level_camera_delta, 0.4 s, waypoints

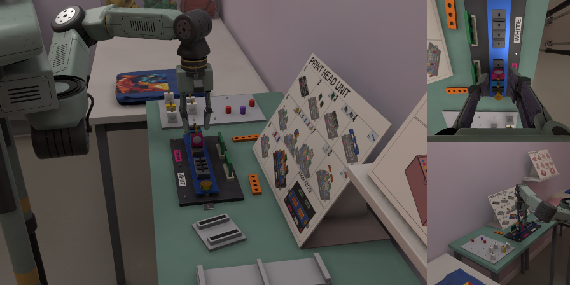R -51 531 1106, 0 100 0, -99 0 -15, 40. Base. Camera 644, -1 47 88, 100 1 0

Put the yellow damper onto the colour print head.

R477480569500500500500 B500500500
